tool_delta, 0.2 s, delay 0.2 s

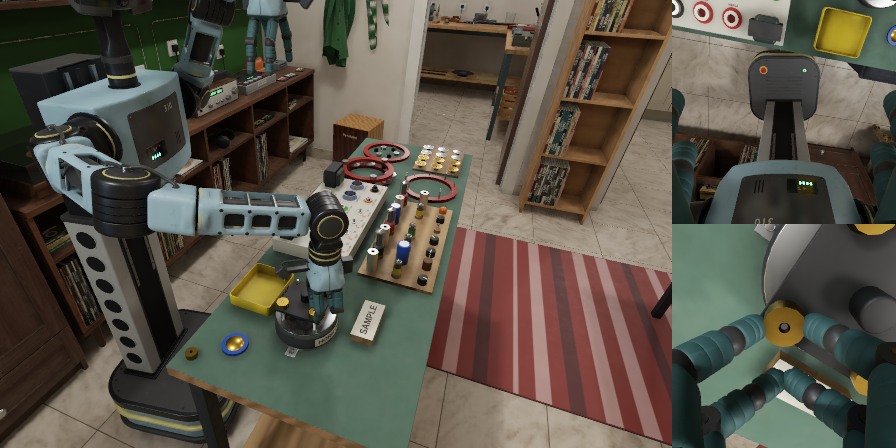R -8 577 552, 0 100 0, -24 0 97, 18, tips 18 -17 130, 19 18 131, -19 6 127, -19 -6 127. L -129 170 852, 0 100 0, -19 0 -98, 112, tips 19 66 131, 19 -66 131, -19 -66 131, -19 66 131. Base. Camera 680, 2 56 83, 100 -3 0

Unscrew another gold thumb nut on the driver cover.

R501501499500500494510t500494500i500506501m500504500r500496500 L499500500500500500500 B500500500
